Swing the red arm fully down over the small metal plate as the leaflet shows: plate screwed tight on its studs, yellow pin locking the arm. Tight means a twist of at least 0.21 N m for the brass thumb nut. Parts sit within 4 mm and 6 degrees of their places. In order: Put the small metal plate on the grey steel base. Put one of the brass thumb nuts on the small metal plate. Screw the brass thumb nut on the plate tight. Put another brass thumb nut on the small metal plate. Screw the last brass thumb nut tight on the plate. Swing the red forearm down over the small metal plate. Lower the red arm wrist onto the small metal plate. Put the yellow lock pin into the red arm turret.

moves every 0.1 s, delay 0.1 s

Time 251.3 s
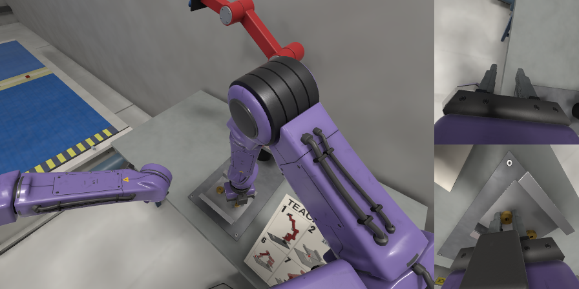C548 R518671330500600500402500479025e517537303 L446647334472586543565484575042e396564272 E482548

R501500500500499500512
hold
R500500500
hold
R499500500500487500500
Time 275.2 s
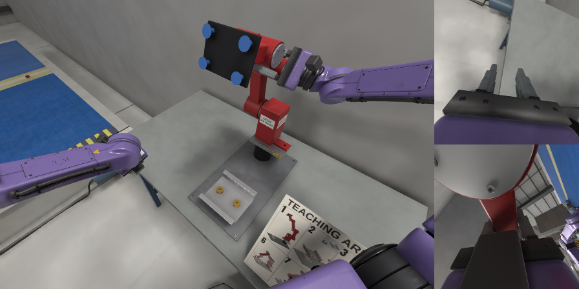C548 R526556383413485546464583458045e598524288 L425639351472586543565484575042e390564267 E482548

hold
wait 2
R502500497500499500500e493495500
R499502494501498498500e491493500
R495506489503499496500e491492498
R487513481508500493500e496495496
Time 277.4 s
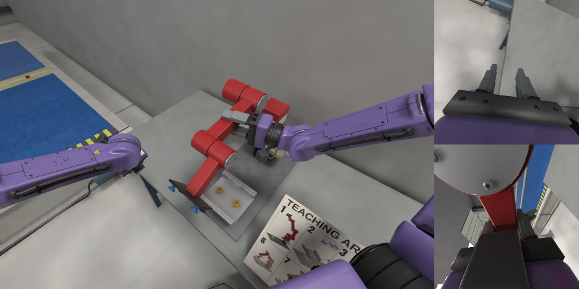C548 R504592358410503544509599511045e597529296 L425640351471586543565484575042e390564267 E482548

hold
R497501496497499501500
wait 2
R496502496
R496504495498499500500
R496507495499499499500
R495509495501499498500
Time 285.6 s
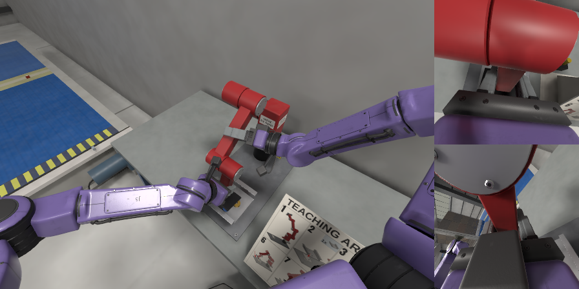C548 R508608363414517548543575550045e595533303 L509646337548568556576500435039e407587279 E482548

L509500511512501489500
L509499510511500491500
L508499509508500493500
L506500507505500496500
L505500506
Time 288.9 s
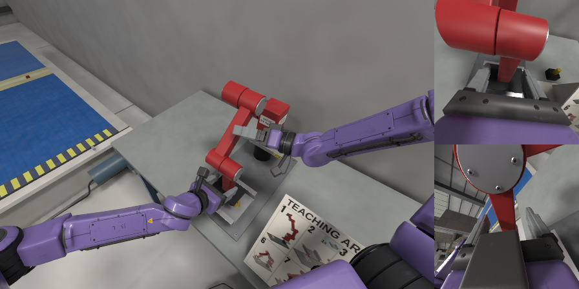C548 R518605360414518548545573552081e598529295 L506640333557548566575500434066e398600270 E482548

R547514499504496488500e464477502 L461479475
R553527505506493482500e462488515 L457482481
R557536508507491479470e475501521 L458485487
R561543510508489477500e491512522 L466489493
R562545508508489476500e502518519 L477493496
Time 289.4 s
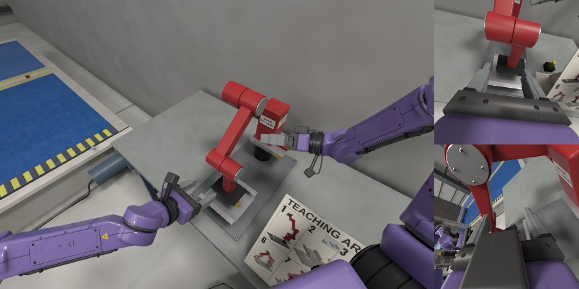C548 R542614361416534543555556562060e586521296 L489631324557548566576500434066e383591256 E482548

R560544500508488476500e506517515 L488496498
R554542489507487477500e506514511
R544540471506485477500e506507504
R535539455506484477500
R529537443506483478500
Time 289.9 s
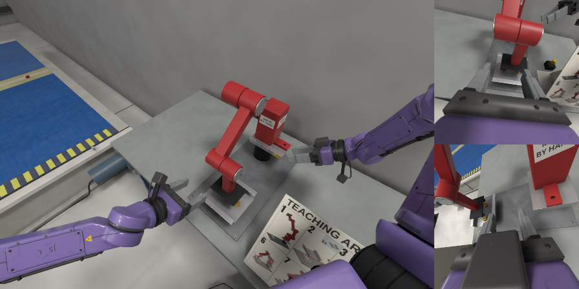C548 R566633356425559531555527579051e588528302 L484630323557549566575500434066e378587250 E482548

R526536438505483479500
R525535436504482480500e495499502
R525535436504481480500
R523534440503481482500
R519533447502483484500
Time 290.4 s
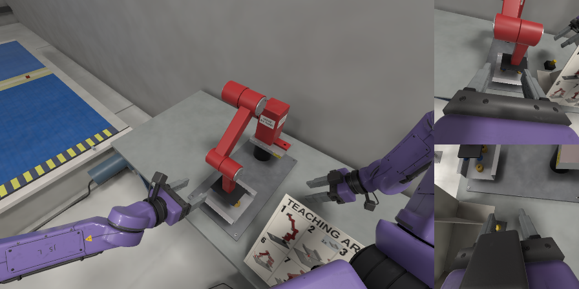C548 R578650328440578519535505593051e589527302 L484629323557548566575500434066e378587251 E482548

R512530461500487489500 L500500500
R504525475500492493500
R499518489500496496500
R496512497
R497506500
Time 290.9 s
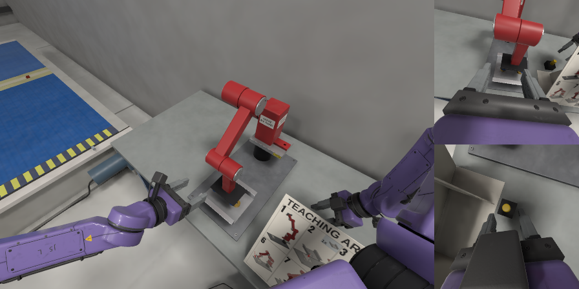C548 R582661315449585511521499598051e593532303 L484629323557549566575500434066e378587251 E482548

hold
hold
hold
R498503500
R497506501e506505500
R494512501499500500500e509510501
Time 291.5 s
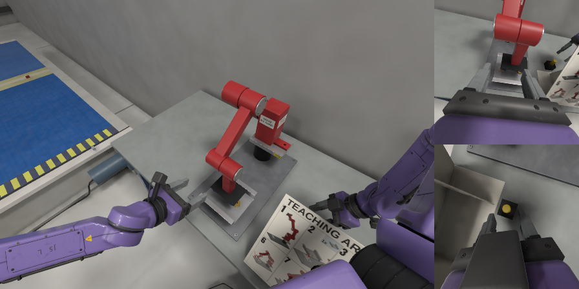C548 R581663315449586511521500598051e594533303 L484629323557548566575500434066e378587251 E482548

R492516502
R490519502
R490519502
R491516501
R492513501
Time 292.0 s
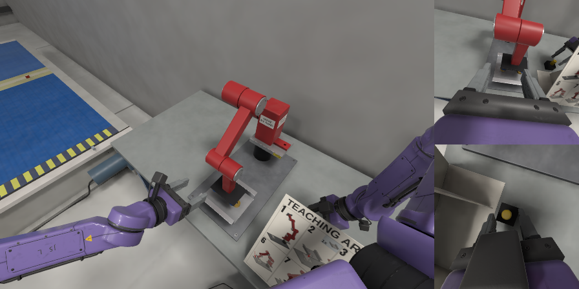C548 R577671316449586510521500598051e598539304 L484629323557549566575500434066e378587251 E482548

R494508501
R497505501
R499503500
hold
hold
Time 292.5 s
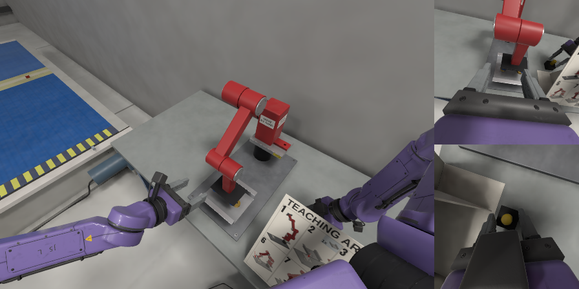C548 R575674316450586510521500598051e600543305 L484629323557548566575500434066e378587251 E482548

hold
R499499500500500500460
R499499500500500500460
R500500500500500500460
R500500500500500500479
hold
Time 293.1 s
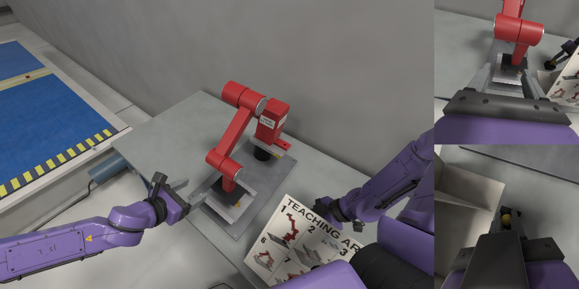C548 R575674316450586510521500598020e601543305 L484630323557548566575500434066e378587251 E482548

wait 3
R500498500
R500494500
R500488500
R500482500
R500474500
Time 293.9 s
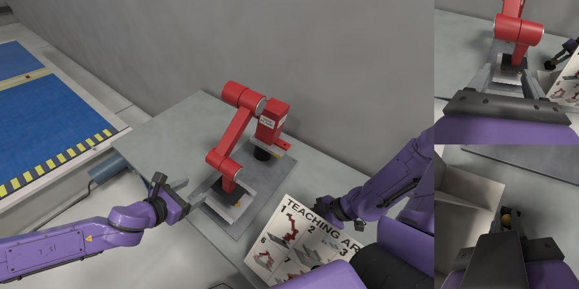C548 R575671316450586510521500598020e599541305 L484629323557549566575500434066e378587251 E482548

R500468502e479471494
R499464510500502500500e473468493
R499463521500504500500e468470495
R499465537499507500500e464475499
R498468551499510500500
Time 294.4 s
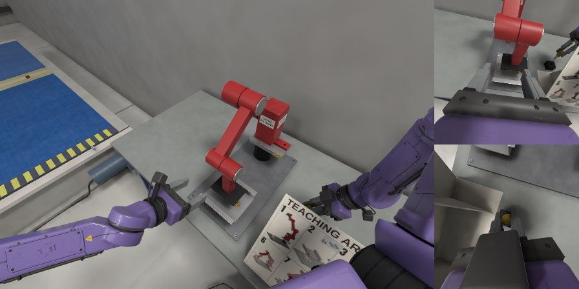C548 R575656321451586512524500597020e588528303 L484629323557548566575500434066e378587251 E482548

R498471561500512500500
R498472565500513499500
R498472567501514500500e468497508
R497473567501514500500e472500509
R496475567501514500500e475505510
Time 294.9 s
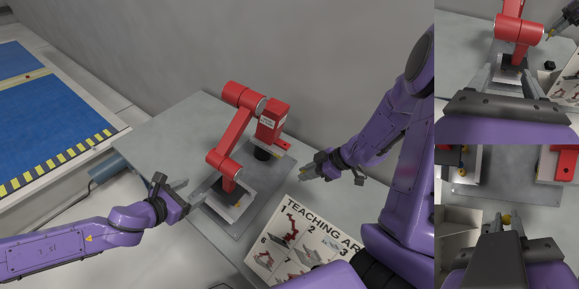C548 R574643349454587521542501591020e571523305 L484629323557549566575500434066e378587251 E482548

R495478568501514500500e475509513
R493481568501513501500e477514515
R492485566501513501500e480518517
R493491555501511500500
R494497542501509500500
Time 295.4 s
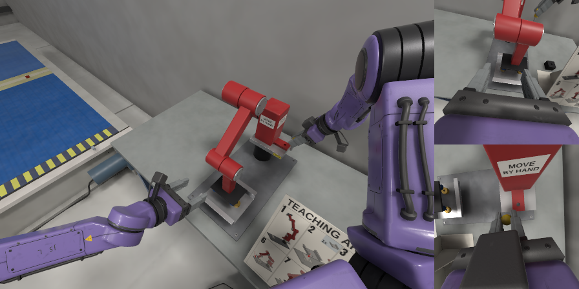C548 R571634379459586530560501580020e560528312 L484629323557549566575500434066e378587251 E482548

R497503525
R500508512
R502509504501501500500
R502507501
hold
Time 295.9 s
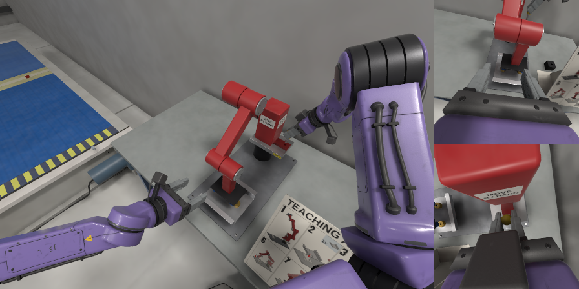C548 R570636388461586533565501576020e557534316 L484629323557549566575500434066e378587251 E482548

hold
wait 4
R500500500
R499501500
R499502500
R499503499
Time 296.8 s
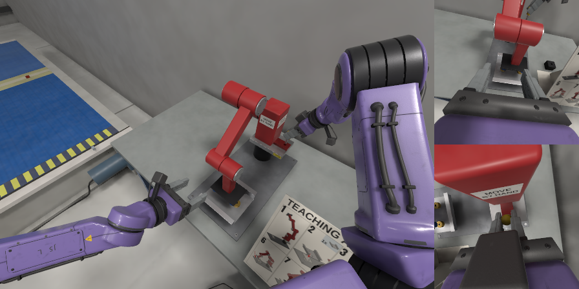C548 R570637388461586533565500576020e557535316 L484629323557548566575500434066e378587251 E482548

R500505499
R500506499501500500500
R500508500
R500510500
R500513500
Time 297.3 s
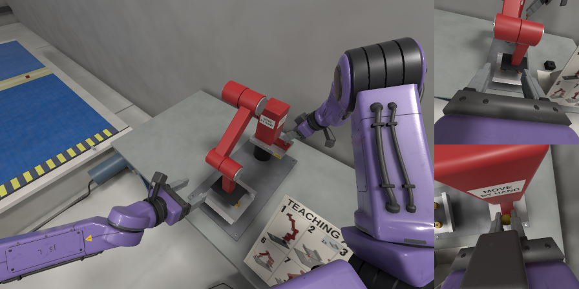C548 R570639388461586534565500576020e558536317 L484629323557548566575500434066e378587251 E482548

R500514500
R500514500
R500514500
R500511500
R500507500
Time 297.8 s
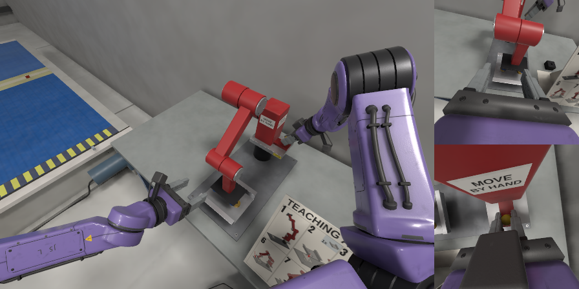C548 R570646388461586534565500576020e559539319 L484629323557549566575500434066e378587251 E482548

hold
R500502499
hold
hold
R500502499499500500518
hold
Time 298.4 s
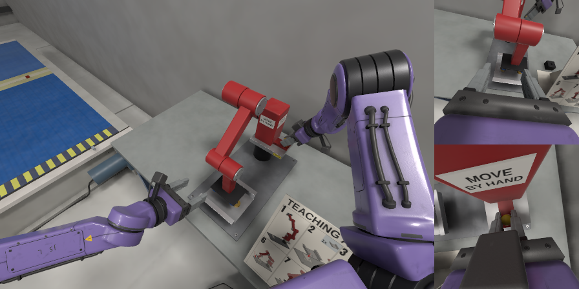C548 R570647388461585534565500576020e559540320 L484629323557548566575500434066e378587251 E482548

hold
hold
R501497499e504497498
R503492497
R506485493
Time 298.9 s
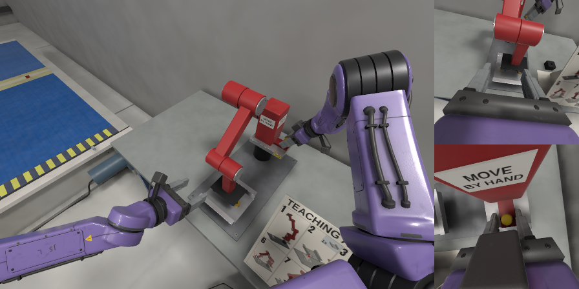C548 R570647388461586533565500576038e559540320 L484629323557548566575500434066e378587251 E482548

R510476488
R509471480
R505469470
R500471461
R495474455
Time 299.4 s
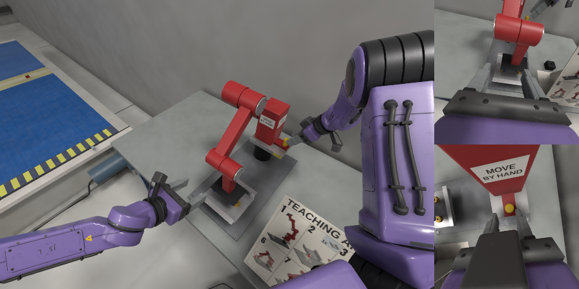C548 R573637381461586534565500576038e560531314 L484629323557549566575500434066e378587251 E482548

R493480458e496469472
R493486467
R496492480
R498497490
R499499497
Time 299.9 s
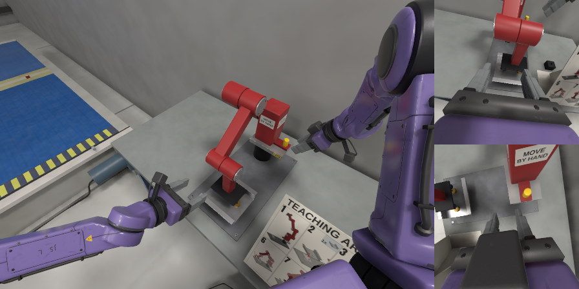C548 R571629365461586534565500576038e558519303 L484630323557548566575500434066e378587251 E482548

hold
hold
hold
hold
hold
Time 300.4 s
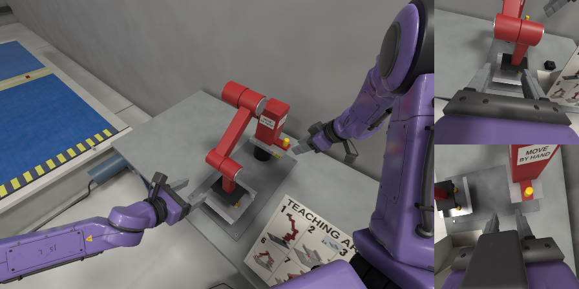C548 R571628364461586533565500576038e558518302 L484630323557548566575500434066e378587251 E482548

hold
hold
hold
hold
hold
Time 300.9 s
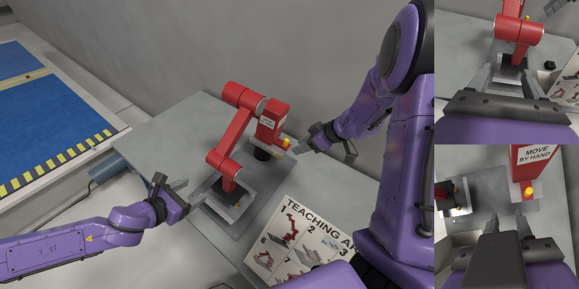C548 R571628364461586533565500576038e558518302 L484630323557548566575500434066e378587251 E482548

done
